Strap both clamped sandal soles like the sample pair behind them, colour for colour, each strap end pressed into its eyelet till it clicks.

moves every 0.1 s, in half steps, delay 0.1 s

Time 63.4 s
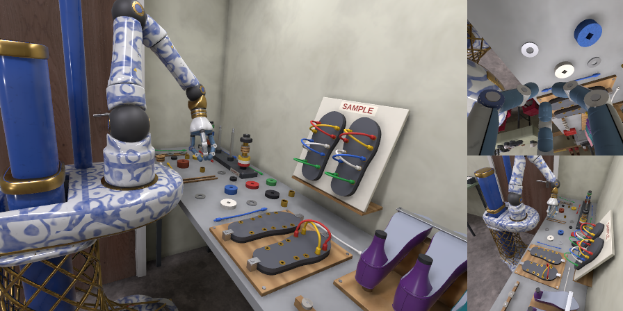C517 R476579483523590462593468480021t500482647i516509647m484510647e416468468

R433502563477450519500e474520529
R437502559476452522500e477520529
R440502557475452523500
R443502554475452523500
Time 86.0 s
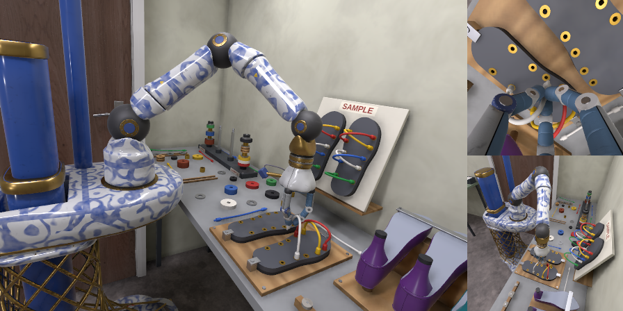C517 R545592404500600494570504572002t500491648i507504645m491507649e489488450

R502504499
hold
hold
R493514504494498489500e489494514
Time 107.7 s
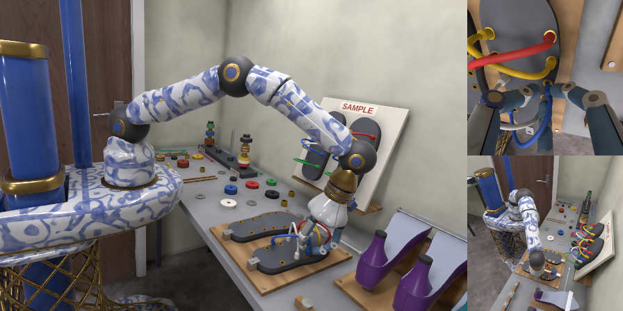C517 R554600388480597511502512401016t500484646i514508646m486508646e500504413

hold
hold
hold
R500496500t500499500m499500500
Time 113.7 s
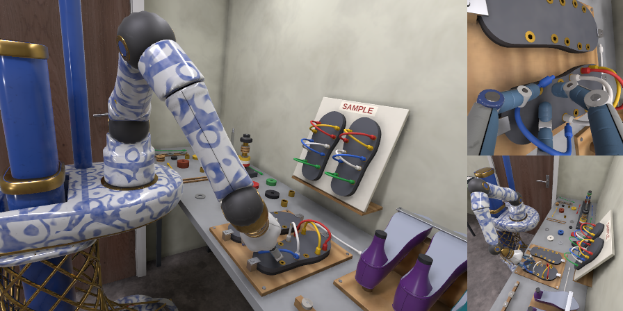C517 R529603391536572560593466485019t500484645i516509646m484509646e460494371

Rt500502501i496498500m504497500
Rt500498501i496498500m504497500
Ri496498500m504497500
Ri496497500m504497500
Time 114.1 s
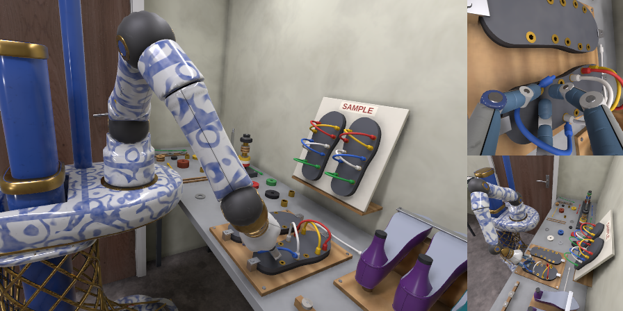C517 R529603391535572560593466485011t500485646i511506647m489506647e460494371

Ri496497500m505497500
Ri495497500m505498500
Ri495498500m505497500
R505504503i495497500m506497500
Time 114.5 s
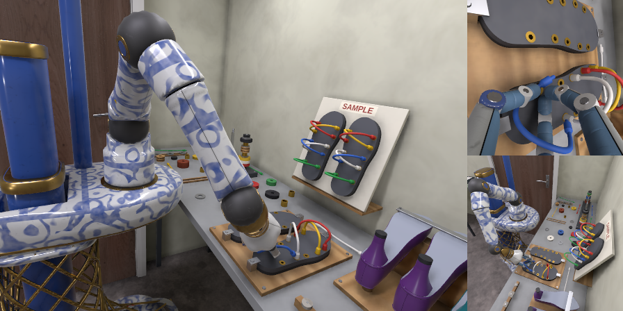C517 R529603391535572560593466485005t500485646i507504647m493504647e460494371

Ri494497499m507497499
Rt500507497i487494492m513494492
Rt500521489i470485475m529484475
Rt500532478i459479455m540479455
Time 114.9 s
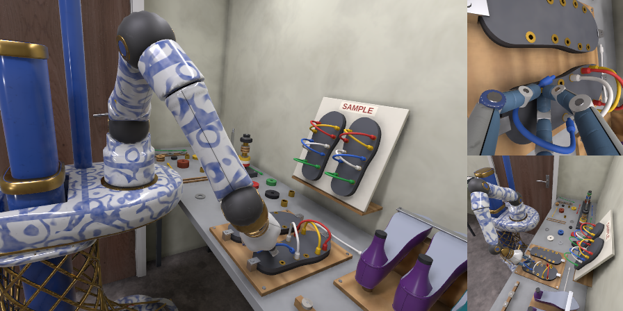C517 R529603391536572560593466485000t500487645i506500648m495500648e460494371

Rt500530478i458480453m541480452
hold
R500502500i459480453
hold
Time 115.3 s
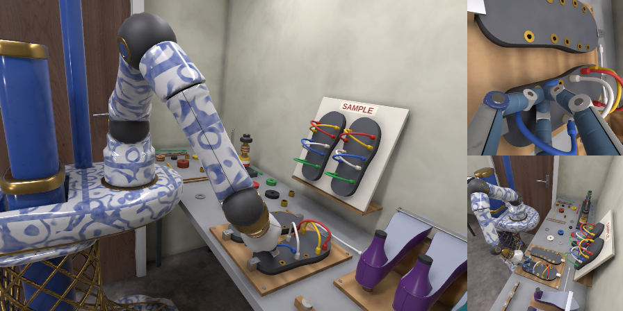C517 R530604392536572560593466486000t500492643i505499647m496499647e461494371

R500502500
hold
R502494499
R502482499
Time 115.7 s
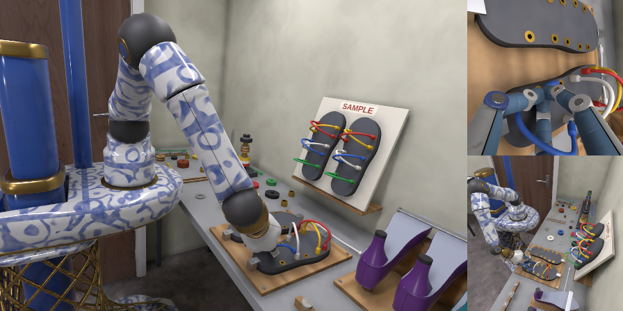C517 R530604392536572560593466485000t500492643i505499647m496500647e461494371

R500472500
R498468501
R498466501
R500466500
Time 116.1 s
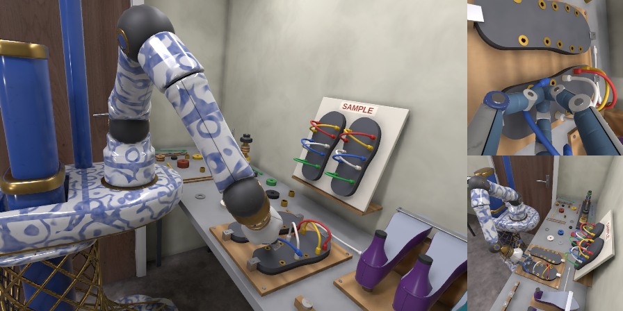C517 R530598391536572560593466485000t500492643i505499647m496499647e459491373

R500476500
R501490502
hold
hold
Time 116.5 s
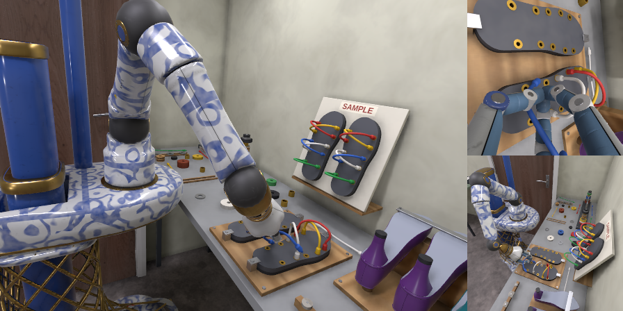C517 R530594392536572560593466485000t500492643i505499647m496499647e458488375

hold
hold
hold
hold
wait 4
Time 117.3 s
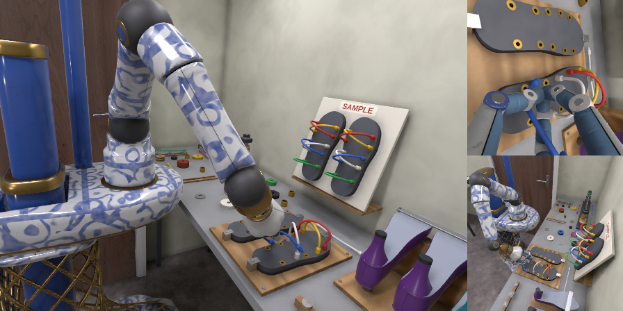C517 R530594392536572560593466485000t500492643i505499647m496499647e458488375

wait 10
R500494500
R503470500497502500500
R507446499496506501500
R516438500489518506500
R523442499483530511500t500527480
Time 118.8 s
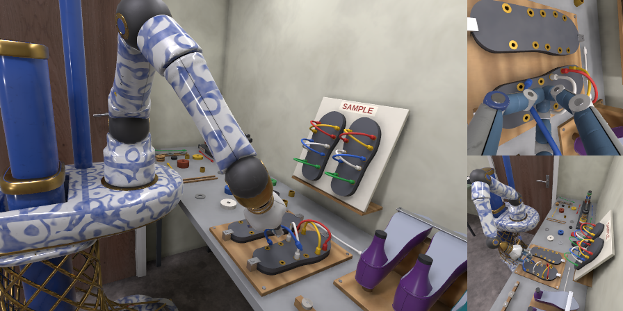C517 R531589391537573558593466484000t500492643i505499647m496499647e457484379

R525454503480538516500
R521468501483534514500t500497504i495501500m504501500
R513486500491518508500
Rt500499503
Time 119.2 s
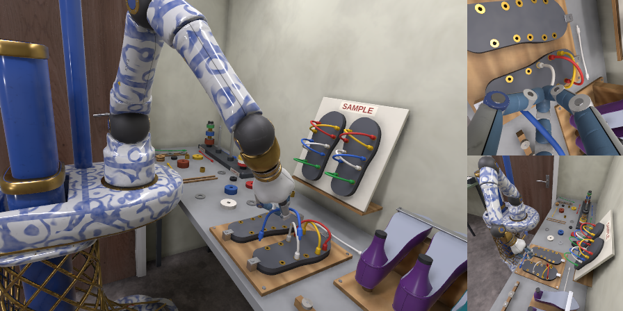C517 R535579391541583539590472467000t500491644i505500647m495500647e456473393

Rt500503501
Rt500505500
Rt500506500m506498497
Rt500506499
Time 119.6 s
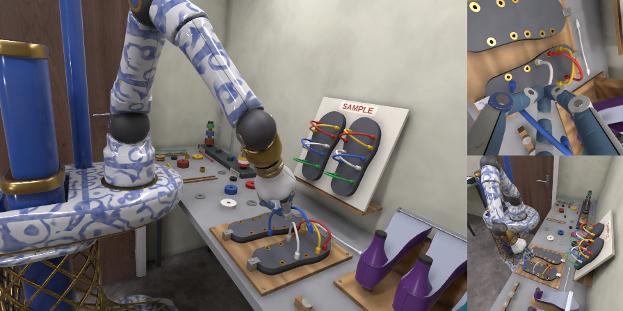C517 R536579391541583537590472465000t500491647i506502649m494502650e456473394

Rt500507499i494497497
Rt500508499
Rt500516491i477487484m523487484
Rt500528479i463478465m538478465
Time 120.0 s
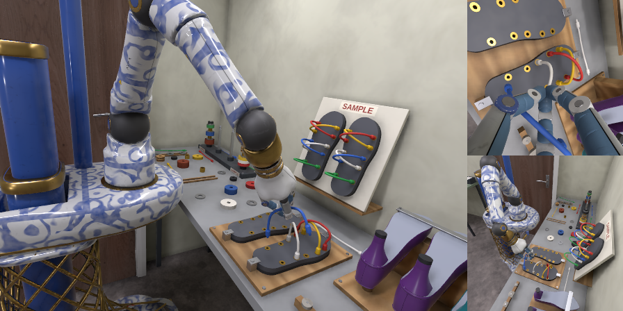C517 R536579391541583537590472465000t500494649i506504650m493504650e456473394

Rt500537467i455473445m545473445
Rt500536469m545473446
Rt500534470i456473446m544473446
Rt500534471
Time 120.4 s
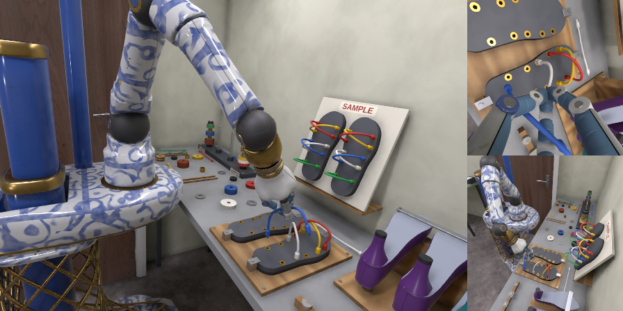C517 R536579391541583537590472465000t500497646i505505649m495504649e456473394

hold
hold
hold
hold
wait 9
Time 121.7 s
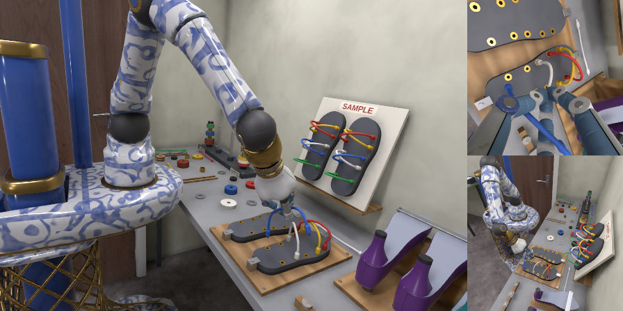C517 R536579391541583537590472465000t500497646i505505649m495505649e456473394

hold
hold
hold
hold
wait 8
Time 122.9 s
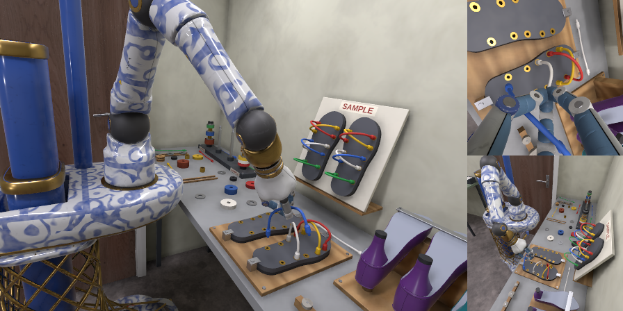C517 R536579391541583537590472465000t500497646i505505649m495505649e456473394

hold
hold
hold
hold
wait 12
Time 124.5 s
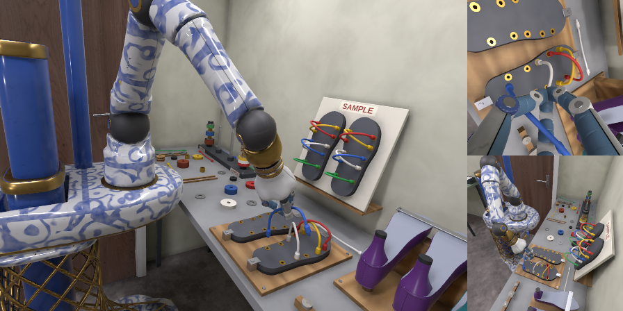C517 R536579391541583537590472465000t500497646i505505649m495505649e456473394

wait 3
R510498471500502500500t500531474i458474451m542474451
R522496441500504500500t500516487i474483474m527483474
R530498416499514498500t500494498i499497493m501498493
R534498405497526497500t500486501i511505498m489505498
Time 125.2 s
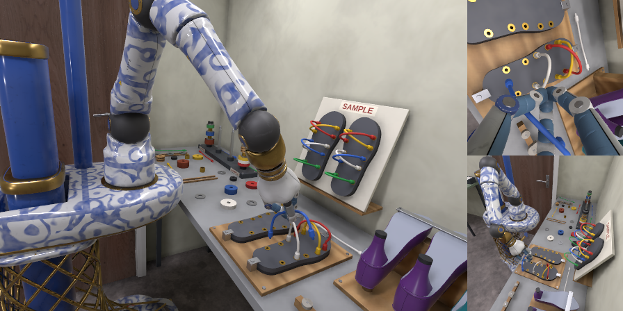C517 R538579385541583537589472464000t500496646i505504649m495504649e458474392

R536500398497534497500t500487501
R536502396499538496500t500491502
R536504396499540493500
R535504394500542490500
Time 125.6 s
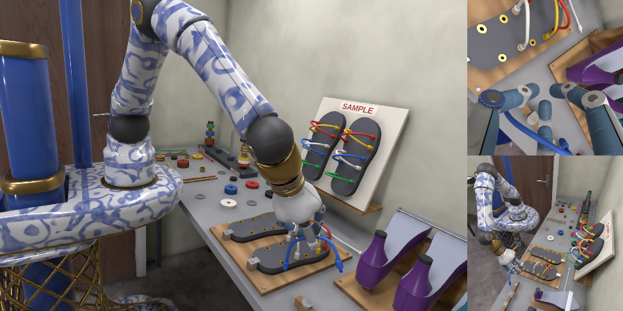C517 R545579364549583527579470447018t500482646i514508647m486508647e461480386

R536504396501542489500
R536506396503542487500
R538508394504540486500
R536510396503538485500
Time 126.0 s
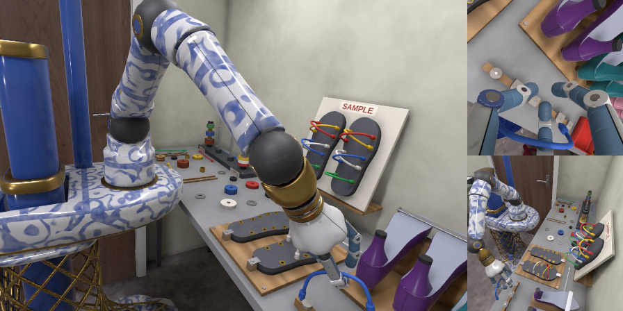C517 R553580342560579512558467426021t500482647i516509647m484509647e464487380

R534512403503534485500
R530514411504530486500
R525514426502522490500
R520512442501512494500
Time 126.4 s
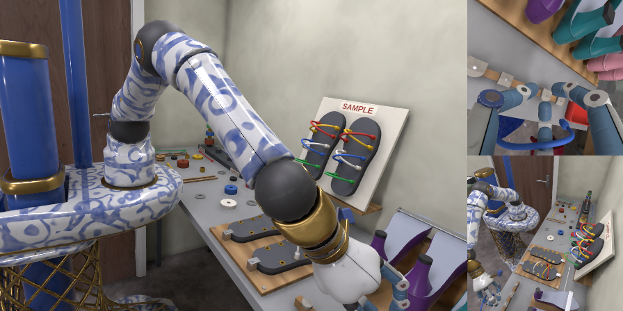C517 R560582321569573499536465413021t500482647i516509647m484509647e467497372

R512508467
hold
R500498500
hold
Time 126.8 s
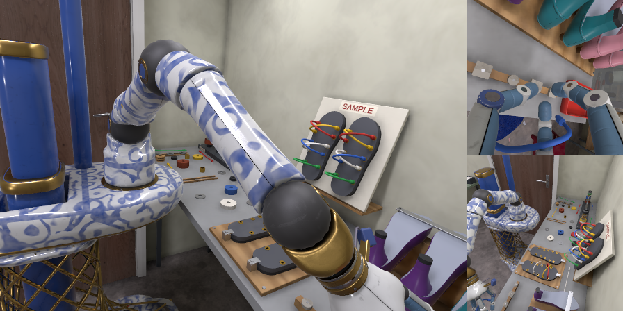C517 R563584313570571496531465412021t500482647i516509647m484509647e469504369

hold
hold
hold
B500502500
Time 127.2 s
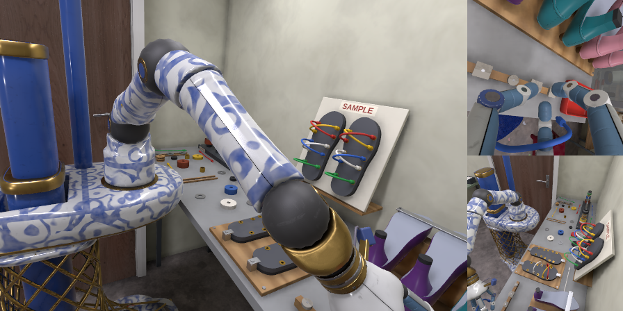C517 R563584313570571496531465412021t500482647i516509647m484509647e469503369

B500509500
B500518500
B501528500
B501537500
